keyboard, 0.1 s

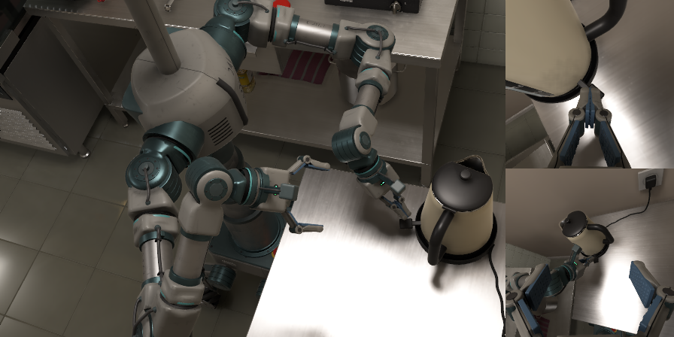R -81 948 497, 79 61 9, -21 40 -89, 96. L 69 1268 609, 44 81 -38, -79 15 -59, 0. Camera 1355, -19 84 51, 98 22 0

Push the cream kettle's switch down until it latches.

L> d2 f6 s2
